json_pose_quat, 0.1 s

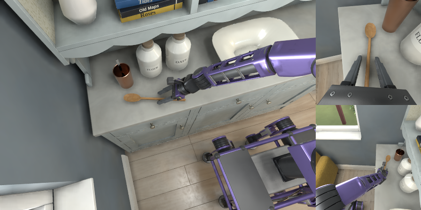R 523 -463 23, 64 -22 -73, -33 -94 -1, 40. Camera 592 -130 743, -6 -38 -92, -96 27 -5
{"arm": {"position": [0.523, -0.463, 0.023], "rotation": [0.059, 0.918, -0.157, 0.360], "gripper": 0.040}}

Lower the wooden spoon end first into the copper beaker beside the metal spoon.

{"arm": {"position": [0.523, -0.463, 0.017]}}
